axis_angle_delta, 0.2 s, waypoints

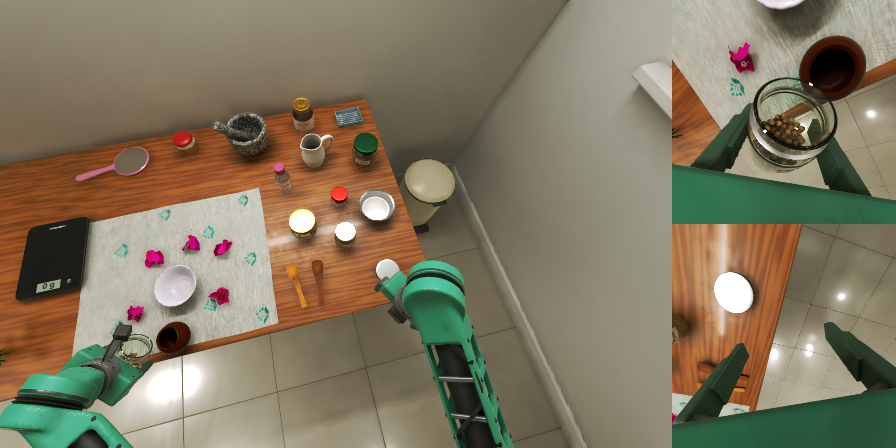R 295 -147 98, 0 1 -100, -75 -66 -1, 104. L 200 469 71, 17 25 -95, -54 -78 -30, 70. Base. Camera 256 -2 741, 36 -1 -93, -3 -100 0

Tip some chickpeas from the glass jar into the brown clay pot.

right position: 0.0 0.0 0.0
left position: 0.0 0.0 0.1; rotation: 0.88 0.28 0.38 0.1; gripper: 6.1
base: 0.0 0.0 0.0
